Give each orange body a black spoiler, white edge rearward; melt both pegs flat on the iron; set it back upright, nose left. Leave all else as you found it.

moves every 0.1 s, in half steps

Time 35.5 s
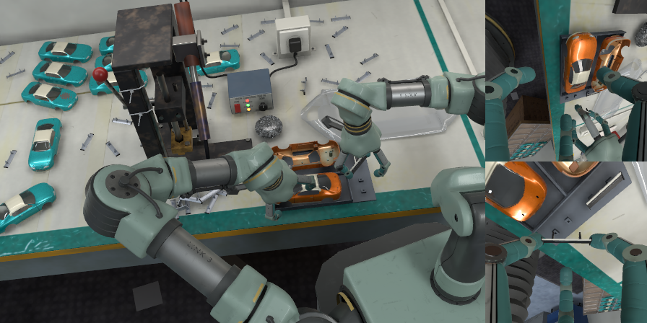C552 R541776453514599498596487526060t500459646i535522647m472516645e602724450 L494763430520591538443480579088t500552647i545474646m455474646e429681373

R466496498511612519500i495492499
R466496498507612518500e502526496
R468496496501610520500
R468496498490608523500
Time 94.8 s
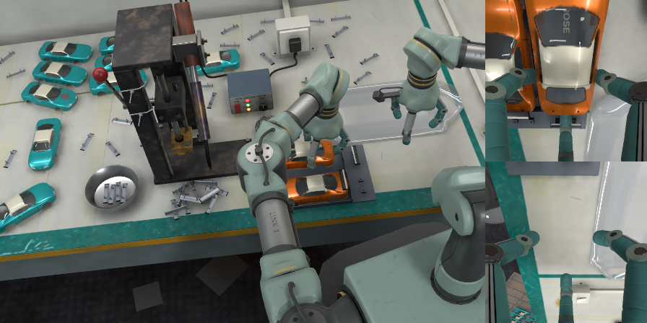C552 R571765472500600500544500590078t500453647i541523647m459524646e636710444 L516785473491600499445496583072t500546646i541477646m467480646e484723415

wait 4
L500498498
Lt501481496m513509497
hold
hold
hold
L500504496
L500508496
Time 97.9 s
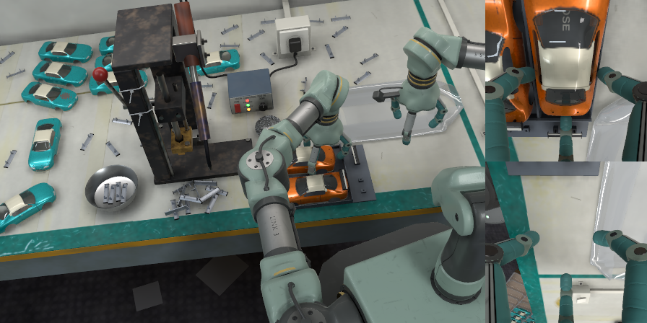C552 R571765472500600500544500590078t500453647i541523647m459524646e636710444 L517791474492600500444496583087t500553647i545475647m456475646e484728414

hold
Li503497500
L500498498m499499501
L500496498
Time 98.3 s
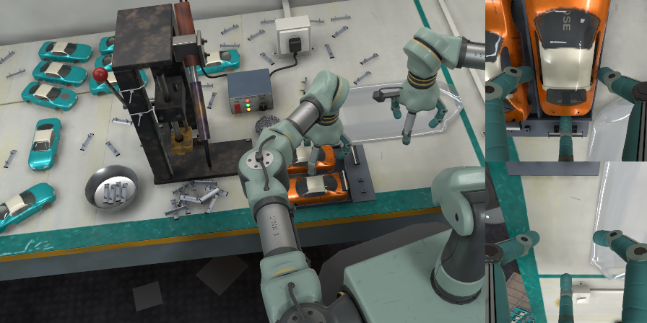C552 R571765472500600500544500590078t500453647i541523647m459524646e636710444 L517791473492600500444496583088t500552647i546473647m456475646e484727414

L498482496m498499501
L497464492i501499499
L489448479504500496500i499500500m499500500
L479438458511500493500i497502500
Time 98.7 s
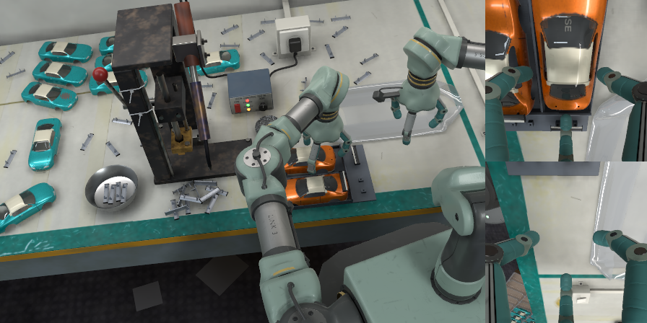C552 R571765472500600500544500590078t500453647i541523647m459524646e636710444 L517786473492600500444496583090t500552647i547472646m455474647e482725414

R496502498500500498500 L464440433517500487500m501500499
R488504499500500494500 L452444411521502485500
R476508500503500488500 L445452396525502482500
R454514503503500478500 L440454386527502480500
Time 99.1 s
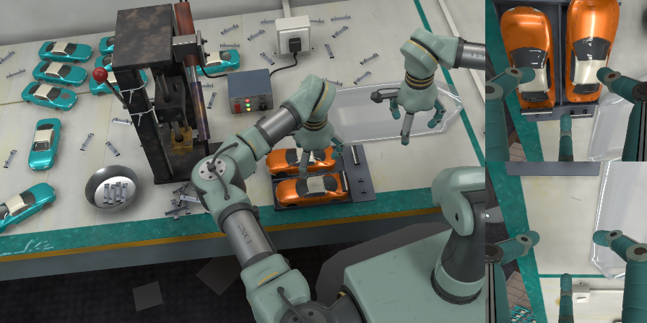C552 R570765472502600500544499590078t500453647i541523647m459524646e633710445 L510776461500599512444490582088t500552647i545474647m456474646e459723406

R431522505504500468500 L438456380530502478500
R411528508503500460500 L436454375530502478500
R403532509503500454500 L436456377528502478500
R403538509503500454500 L443460390525502482500
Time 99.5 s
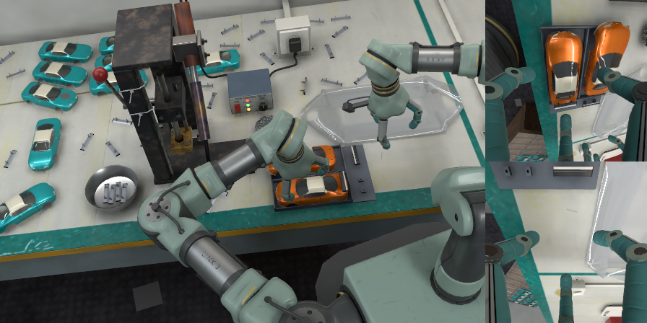C552 R558769474522598501543489589078t500453647i541523647m459524646e611707450 L500768442512595528443483581088t500552647i545474647m456474646e435727389

R411544508503500460500 L454466409521502483500
R429554505504500470500 L470478438
R450560503503500482500 L484488463506500494500
R470558500 L495496486502500498500
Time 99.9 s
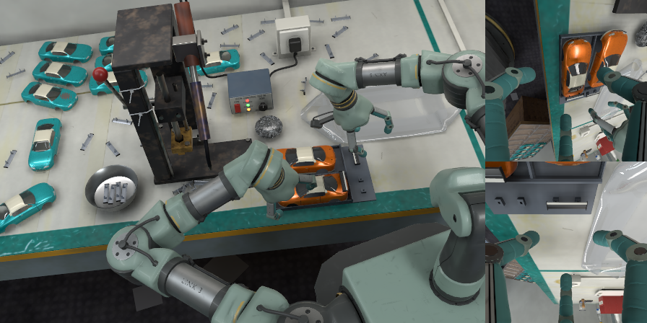C552 R545777475541591503540479589078t500453647i541523647m459524646e585708449 L494764430519591537442479579088t500552647i545474647m456474646e425729375

R484546499e472538496
hold
hold
hold
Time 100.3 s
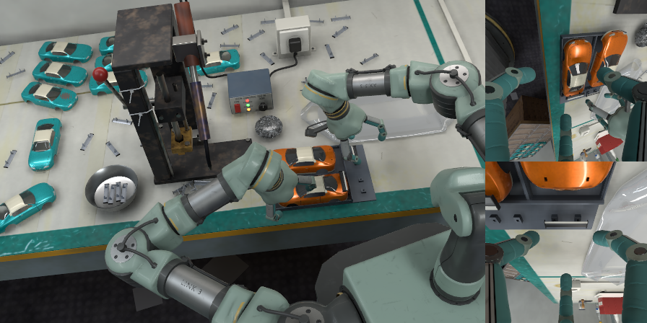C552 R543783475542591503540479589078t500453647i541523647m459524646e582713448 L494763430519591538442479579088t500552647i545474647m456474646e424730374

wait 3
R502502500 L502502498
L504502498
R504502500
hold
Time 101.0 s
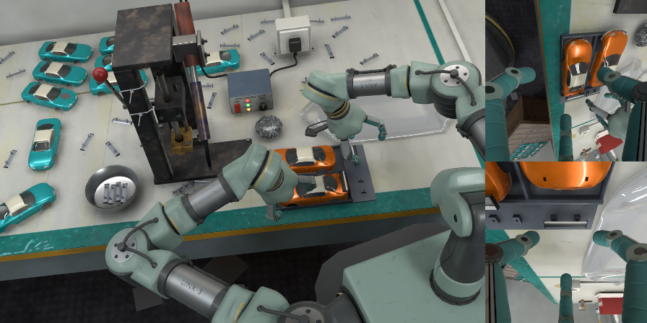C552 R543783475542591503540479589078t500453647i541523647m459524646e582713448 L494764430519591538442479579088t500552647i545474647m456474646e424730374

hold
hold
R500506498
R500512498
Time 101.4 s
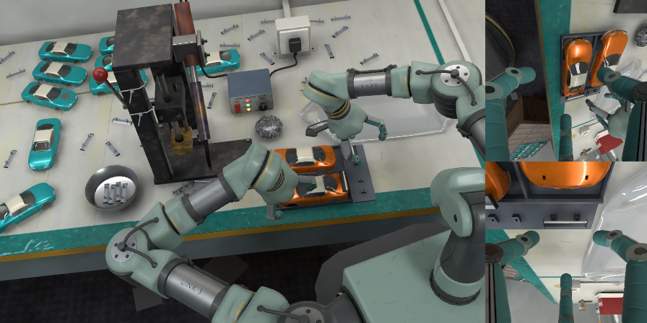C552 R543783475542591503540479589078t500453647i541523647m459524646e582713448 L494764430519591538442479579088t500552647i545474647m456474646e424730374

R502522498
R502528496
R504530496
R502528498
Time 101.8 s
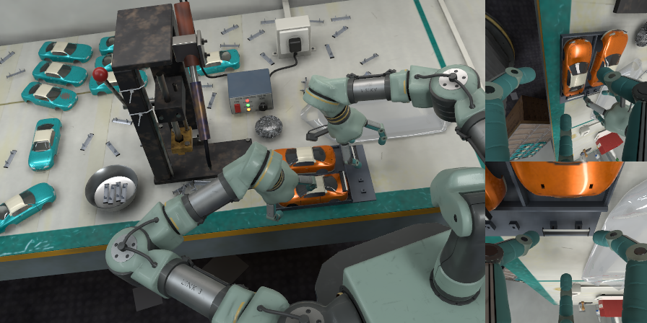C552 R544787475542591503540479589078t500453647i541523647m459524646e582716448 L494764430519591538442479579088t500552647i545474647m456474646e424730374

R502524498
R502518498498502500500
hold
Rt500504500i496498500m504498500
